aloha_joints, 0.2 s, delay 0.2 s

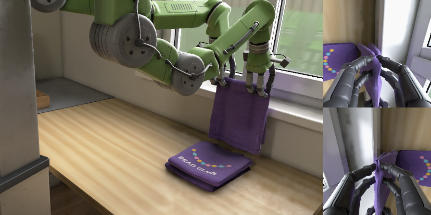R joints 26 0 51 72 143 120 -48, 573 -417 263, 41 -13 -91, -87 27 -43, 4, tips 17 -7 146, 18 13 146, -18 11 147, -18 -8 146. L joints -46 57 15 23 142 87 5, 613 -282 261, 40 -12 -91, 87 -27 42, 1, tips 20 5 146, 18 -12 145, -18 -9 146, -18 9 146. Torso joints 801. Base. Camera -444 -533 513, 86 39 -32, 43 -90 7
[-0.806, 1.002, 0.257, 0.403, 2.477, 1.527, 0.083, 0.01, 0.020, 0.005, 0.146, 0.018, -0.012, 0.145, -0.018, -0.009, 0.146, -0.018, 0.009, 0.146, 0.445, -0.001, 0.884, 1.251, 2.487, 2.094, -0.840, 0.03, 0.017, -0.007, 0.146, 0.018, 0.013, 0.146, -0.018, 0.011, 0.147, -0.018, -0.008, 0.146, 0.801, 0.000, 0.000, 0.000]

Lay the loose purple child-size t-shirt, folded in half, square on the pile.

[-0.808, 1.008, 0.211, 0.402, 2.492, 1.475, 0.113, 0.00, 0.018, -0.024, 0.126, 0.018, 0.028, 0.118, -0.018, 0.032, 0.116, -0.018, -0.031, 0.117, 0.448, -0.014, 0.846, 1.265, 2.522, 2.034, -0.808, 0.00, 0.018, 0.022, 0.127, 0.018, -0.027, 0.119, -0.018, -0.032, 0.117, -0.018, 0.032, 0.116, 0.801, 0.000, 0.000, 0.000]
